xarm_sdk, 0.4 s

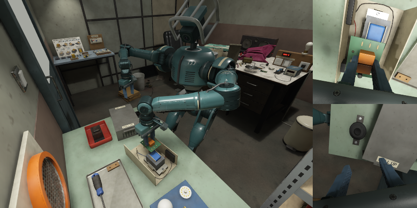R 372 -248 169, 1 1 -100, 97 25 1, 56. L 524 138 130, -1 1 -100, 100 1 -1, 27. Base. Camera 812 517 662, -55 -62 -56, -73 68 -3
right.set_servo_cartesian([372.3, -248.2, 169.4, 179.3, -0.1, 104.8])
right.set_gripper_position(435)
left.set_servo_cartesian([524.0, 138.4, 130.5, -179.5, -0.5, 90.7])
left.set_gripper_position(209)
base.move(0.0, 0.0, 0.0)

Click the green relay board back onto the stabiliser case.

right.set_servo_cartesian([372.2, -248.2, 169.4, 179.2, -0.2, 104.7])
left.set_servo_cartesian([539.9, 98.4, 104.0, -179.8, -0.4, 90.6])
left.set_gripper_position(113)
base.move(0.1, 0.0, 0.0)
